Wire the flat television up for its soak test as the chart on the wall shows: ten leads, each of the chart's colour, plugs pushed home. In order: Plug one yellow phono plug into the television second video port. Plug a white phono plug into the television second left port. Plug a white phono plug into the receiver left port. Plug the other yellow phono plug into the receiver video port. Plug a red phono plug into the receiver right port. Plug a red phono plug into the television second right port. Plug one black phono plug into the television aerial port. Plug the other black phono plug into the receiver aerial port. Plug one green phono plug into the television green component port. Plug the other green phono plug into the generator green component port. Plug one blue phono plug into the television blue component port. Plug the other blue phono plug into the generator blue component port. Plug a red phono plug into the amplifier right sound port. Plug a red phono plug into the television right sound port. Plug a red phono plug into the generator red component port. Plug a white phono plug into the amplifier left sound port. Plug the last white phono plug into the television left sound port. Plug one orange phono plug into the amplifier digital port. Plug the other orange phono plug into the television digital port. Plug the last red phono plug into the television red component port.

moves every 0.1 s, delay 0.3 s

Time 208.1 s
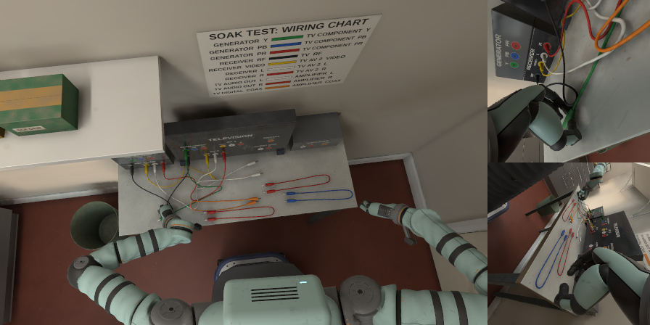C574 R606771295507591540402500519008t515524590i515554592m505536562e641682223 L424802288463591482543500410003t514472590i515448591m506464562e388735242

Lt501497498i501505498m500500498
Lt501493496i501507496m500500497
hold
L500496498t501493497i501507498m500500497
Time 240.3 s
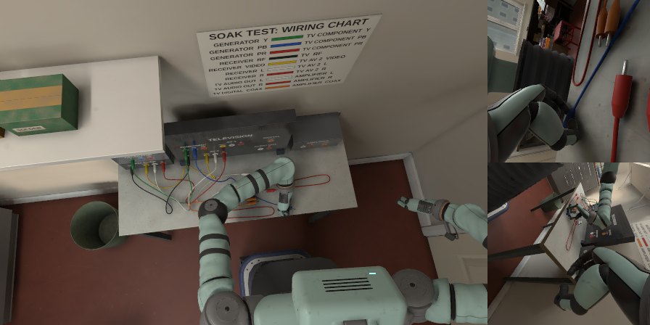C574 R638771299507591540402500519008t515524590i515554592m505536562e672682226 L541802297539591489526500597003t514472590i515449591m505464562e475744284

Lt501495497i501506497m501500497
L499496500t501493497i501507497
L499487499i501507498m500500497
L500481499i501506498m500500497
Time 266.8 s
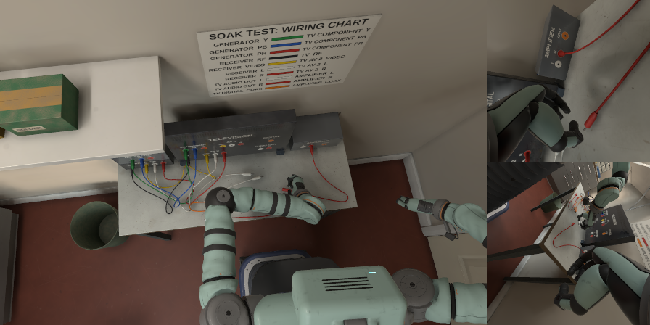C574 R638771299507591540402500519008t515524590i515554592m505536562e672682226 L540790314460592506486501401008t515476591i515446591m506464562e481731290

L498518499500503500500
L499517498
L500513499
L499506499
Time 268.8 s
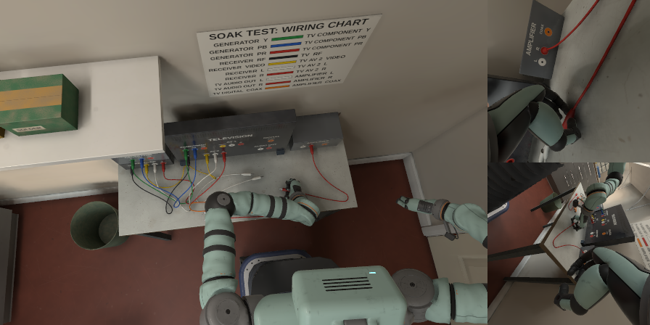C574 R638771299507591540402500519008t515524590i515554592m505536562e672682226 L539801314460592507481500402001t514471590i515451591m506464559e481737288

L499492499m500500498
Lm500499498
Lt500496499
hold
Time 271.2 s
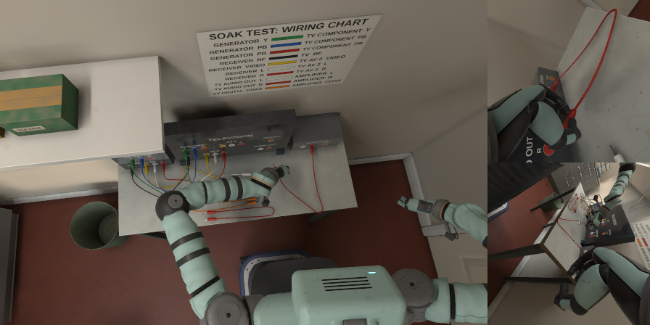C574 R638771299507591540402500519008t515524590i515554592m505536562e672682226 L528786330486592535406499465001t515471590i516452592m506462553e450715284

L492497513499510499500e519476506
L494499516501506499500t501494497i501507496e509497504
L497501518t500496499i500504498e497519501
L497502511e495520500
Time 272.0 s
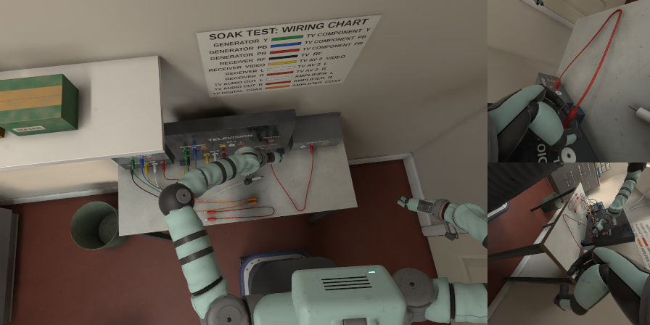C574 R638771299507591540402500519008t515524590i515554592m505536562e672682226 L523786342496593537401500490002t515471591i515452592m506462553e455703286

Lt500496498
L500499499
L501500500
L501500501
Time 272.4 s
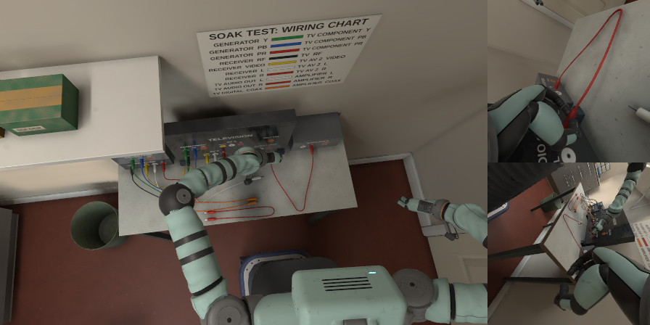C574 R638771299507591540402500519008t515524590i515554592m505536562e672682226 L523785342496593537401500490002t515471591i516452591m506463553e455703286

L500499502
L500498503
L499498503
L498499503
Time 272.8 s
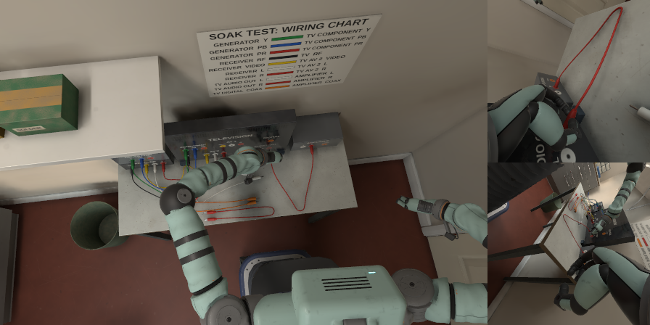C574 R638771299507591540402500519008t515524590i515554592m505536562e672682226 L524786343496593537401500490002t515472591i516452591m506462554e455704287

hold
hold
L499498501500501500500t500495498i501505498
L498498502501502500500t500491496i501509495
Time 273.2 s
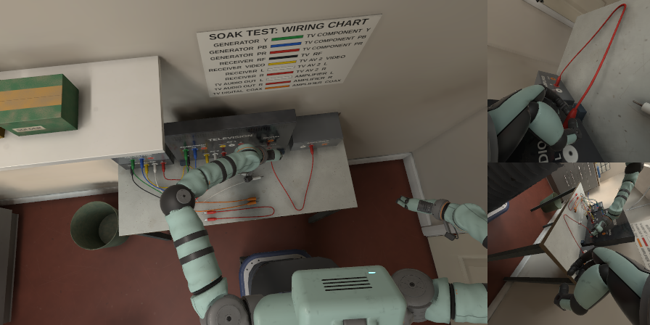C574 R638771299507591540402500519008t515524590i515554592m505536562e672682226 L524786345496593537401500490002t515471591i516452591m506462554e455707287

L498499503t501485492i502514491
L497498503t502480488i504518487
L497498504501501500500t502478486i505520485
L498499503m500500499
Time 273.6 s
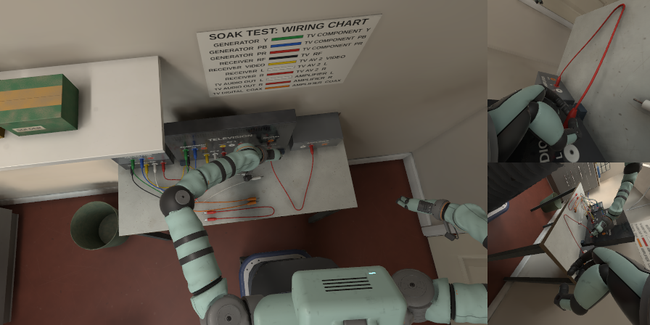C574 R638771299507591540402500519008t515524590i515554592m505536562e672682226 L523786345497593538400500492001t515471590i515452591m506462554e454708286

L497498504501501500500
L497498505501501500500
L496498507501501500500
L497498508
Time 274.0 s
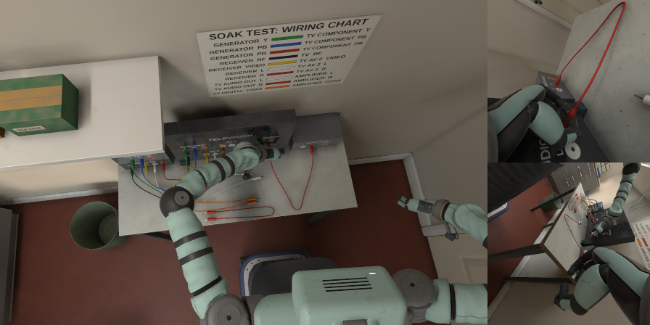C574 R638771299507591540402500519008t515524590i515554592m505536562e672682226 L523786346497592539400500493001t516470590i516451591m506462553e454710286

L497498508502500500500t501481488
L497498506
L497498506501500500500
hold
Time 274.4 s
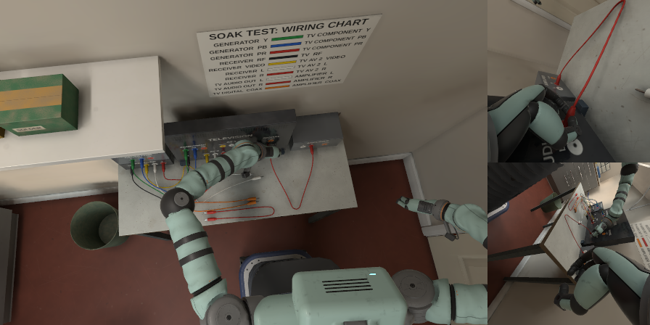C574 R638771299507591540402500519008t515524590i515554592m505536562e672682226 L523786348497592539400499495000t517469590i515451592m506462553e454712286

hold
L497498502t500485491i503516490
L497498500t500495497i501506497
L498498500t500501500i499500500
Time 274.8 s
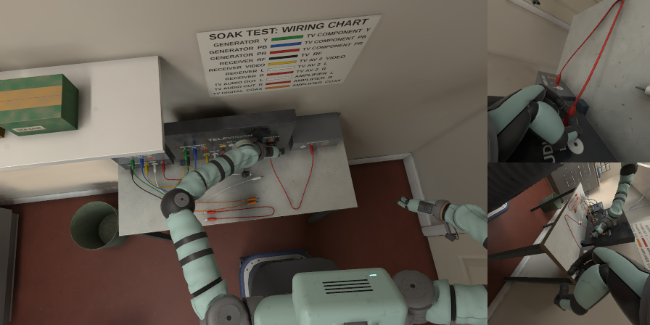C574 R638771299507591540402500519008t515524590i515554592m505536562e672682227 L523786348498591540400499496000t518469589i515451592m506462553e454713286

L498497499t500502500i500499500
L498490497t500502500i500499500
L499482493t499500500i500501499
L499482484500497500500t500503500i500498499e499470498
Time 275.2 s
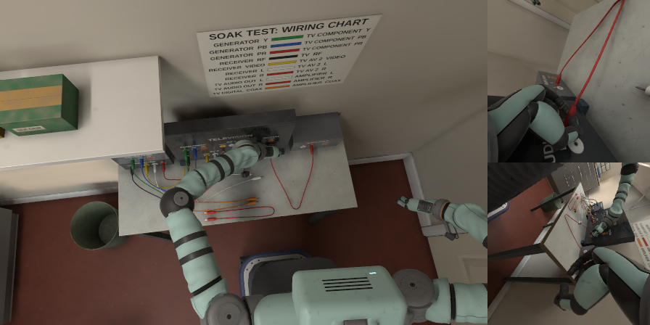C574 R638771299507591540402500519008t515524590i515554592m505536562e672682227 L523786348498591541400499495001t518470589i515450592m506463553e454712286

L499486476501494499500t498503501i499496500m500501504e505459499
L497492477501491499500t498504501m500501506e498475496
L496499482500489499500m500501507e485506493
L494502486500487498500t498502501m500500505
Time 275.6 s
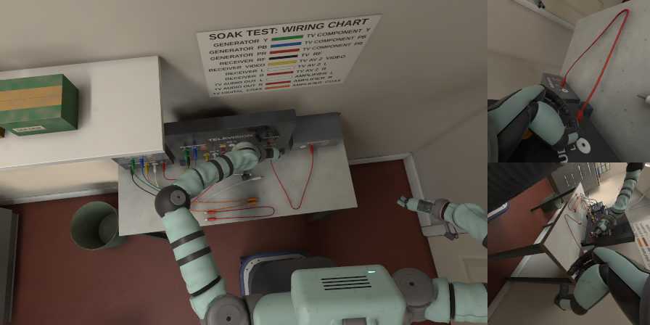C574 R638771299507591540402500519008t515524590i515554592m505536562e672682226 L522780344496591541400500492004t518472589i515449591m506463553e453704285

L491501487502485498500m500500504
L489501486503483498500
L489502484502482498500
L489502483502483498500
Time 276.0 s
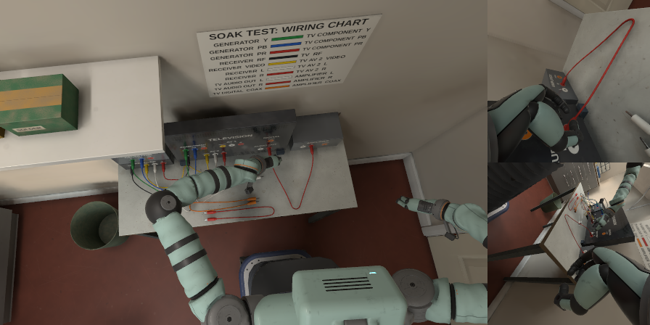C574 R638771299507591540402500519008t515524590i515554592m505536562e672682226 L520780337491591541403502474008t515475590i514445592m506464560e447703282

L489503482502483499500
L488503482502483499500
L488503481502483498500
L488503481502482498500
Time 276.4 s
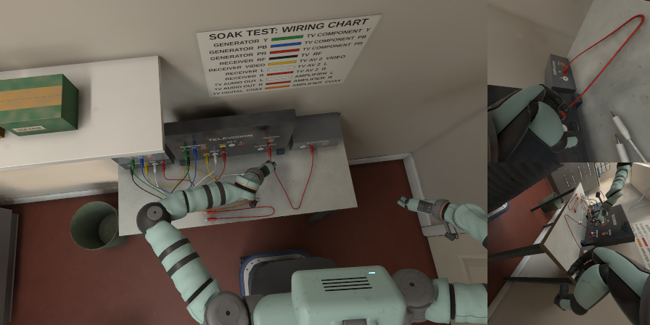C574 R638771299507591540402500519008t515524590i515554592m505536562e672682226 L514781329481590540415506447008t515476591i514445592m506464562e437717275

L488503481503483499500
L488504481502483499500
L489503481502483498500e500515496
L489503481502483499500e502515497
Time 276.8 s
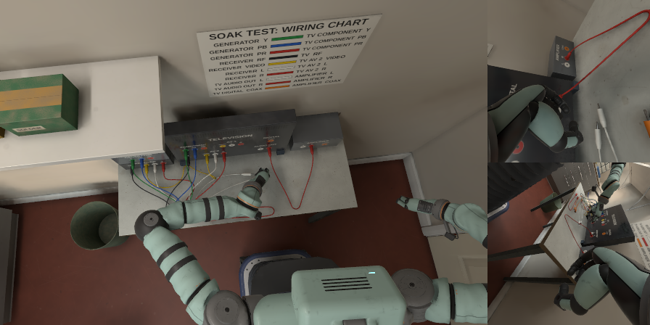C574 R638771299507591540402500519008t515524590i515554592m505536562e672682226 L509783322475589537430510429008t515476591i514445592m506464562e435723272

L488503482502483499500e503518496
L489503482502483499500e503520495
L489504482502482499500e505522495
L489503483502482499500
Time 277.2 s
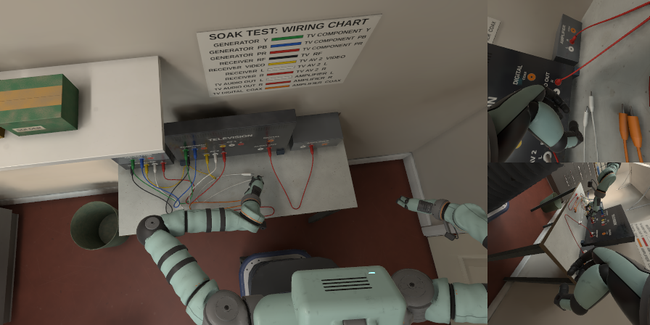C574 R638771299507591540402500519008t515524590i515554592m505536562e672682226 L503784313467589532454515412008t515476591i514445592m506464562e434732269

L490503484502483499500
L491503484501484499500
L491503485501484499500
L492503487501486499500
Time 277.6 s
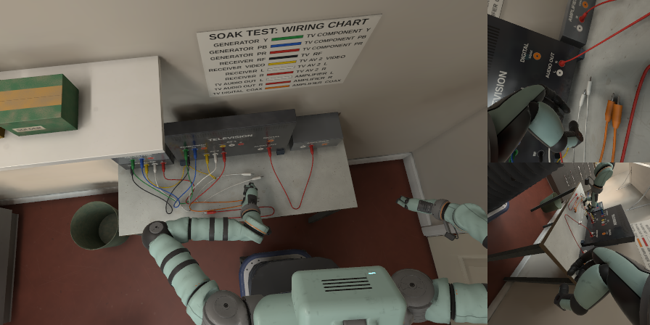C574 R638771299507591540402500519008t515524590i515554592m505536562e672682226 L499786306463589526477518405008t515476591i514445592m506464562e435739267

L494502490501489500500e507521489
L495501493501492500500e506515493
hold
hold
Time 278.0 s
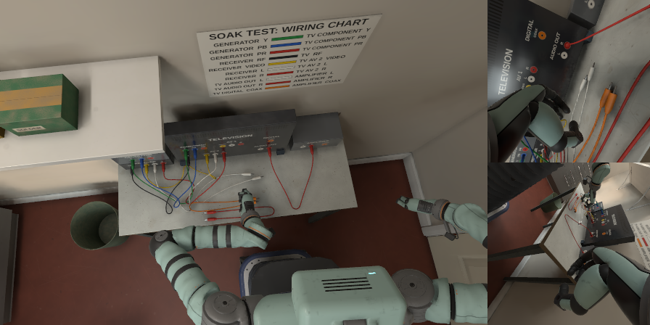C574 R638771299507591540402500519008t515524590i515554592m505536562e672682226 L495787300459590518501520402008t515476591i514445592m506464562e439753260

hold
hold
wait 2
B500507500
B500521500
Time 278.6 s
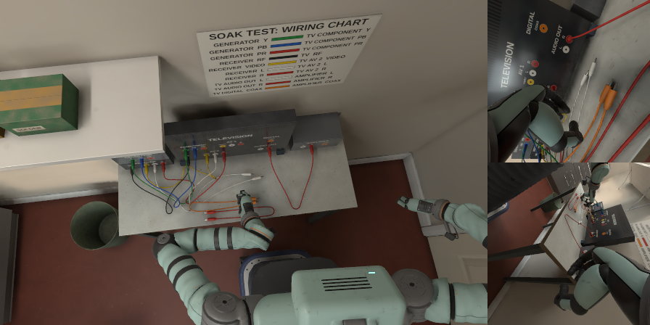C574 R638771299507591540402500519008t515524590i515554592m505536562e672682226 L494788300459589517504521402008t515476591i514445592m506464562e439755259

L496499498 B499536500
B499546500
B499548500
B499541500
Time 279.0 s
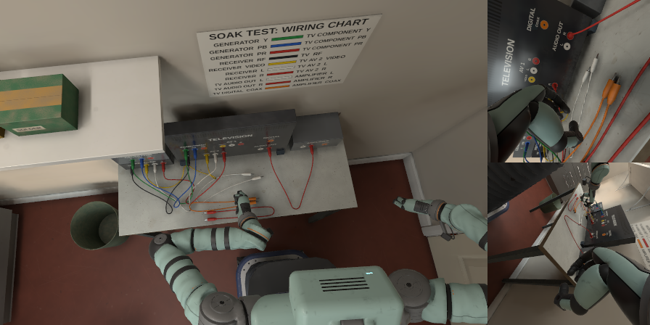C574 R633772298507591540402499519008t515524590i515554592m505536562e668682226 L490787299458589517504521402008t515476591i514445592m506464562e435755258

L504498500500500501500 B499528500
B500513500
hold
hold
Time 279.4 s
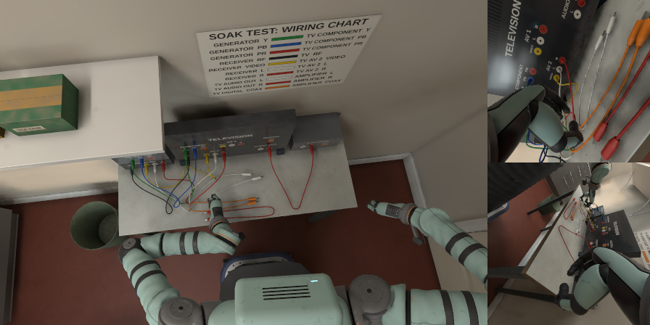C574 R611770295508591540402501519008t515524590i515554592m505536562e649682223 L467788296459590518504521402008t515476591i514445592m506464562e415755256

hold
hold
hold
L499499499
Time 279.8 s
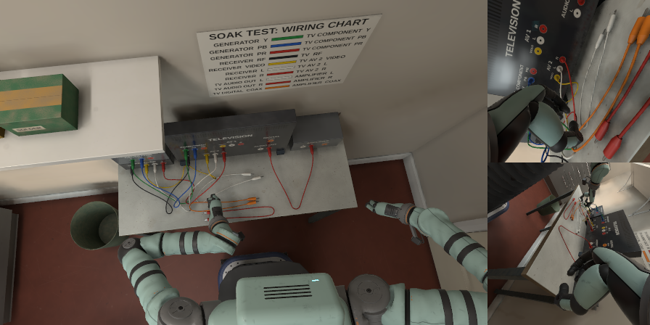C574 R612771296507591540402499519008t515524590i515554592m505536562e646682223 L468788296458589517503521402008t515476591i514445592m506464562e413756255

hold
hold
hold
L499500502
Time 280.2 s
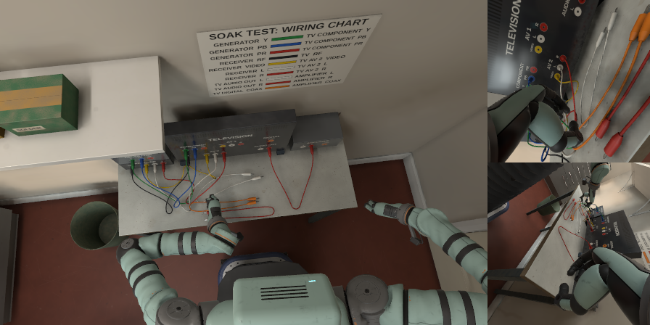C574 R611771296508591540402500519008t515524590i515554592m505536562e646682223 L467788296458589517504521402008t515476591i514445592m506464562e412756255

L499502503
L502503490
L504502477
L503502475
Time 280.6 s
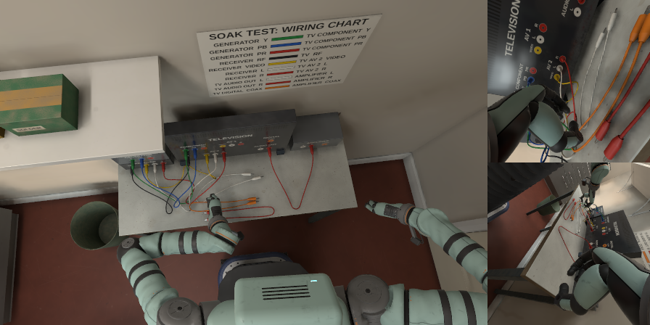C574 R611771296507591540402500519008t515524590i515554592m505536562e646682223 L468788297458589517504521402008t515476591i514445592m506464562e413755256

L502502479
L501501488500499500500
hold
hold
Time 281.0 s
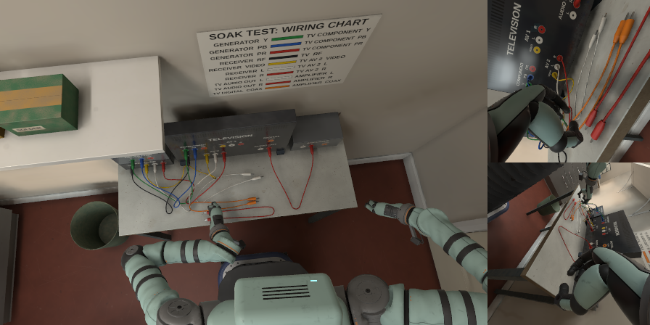C574 R611771295507591540402500519008t515524590i515554592m505536562e646682223 L469790288459589517503521402008t515476591i514445592m506464562e414762250

hold
L498509499
L497519499
L497522498
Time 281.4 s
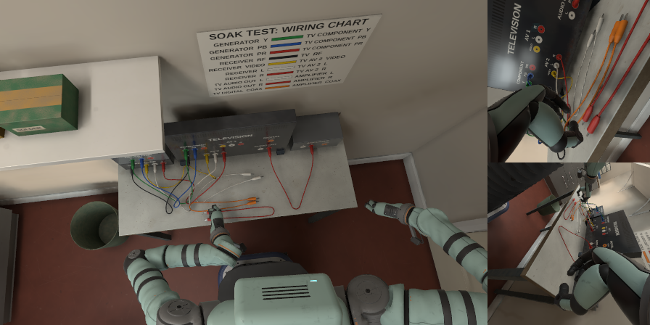C574 R611771296507591540402500519008t515524590i515554592m505536562e646682223 L469790287458589517504521402008t515476591i514445592m506464562e415765247

L498521497
L500514494500500499500e500497503
L500507492
L500502493
